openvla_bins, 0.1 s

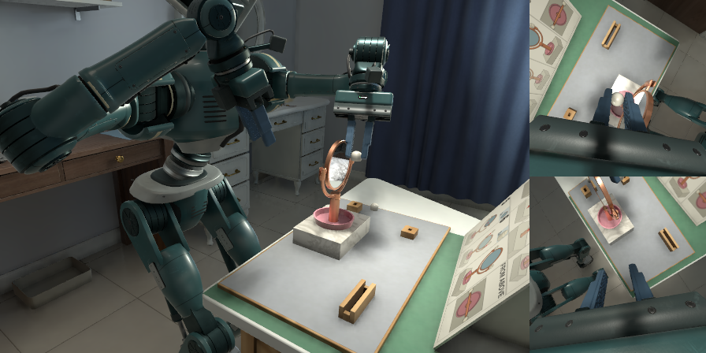R -6 -73 654, 35 78 52, 54 29 -79, 36. L 186 -49 743, -15 99 -6, -94 -12 33, 20. Base. Camera 429, 1 -94 -34

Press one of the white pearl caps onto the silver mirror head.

128 128 128 128 128 128 84 114 126 123 128 135 131 0 128 128 128
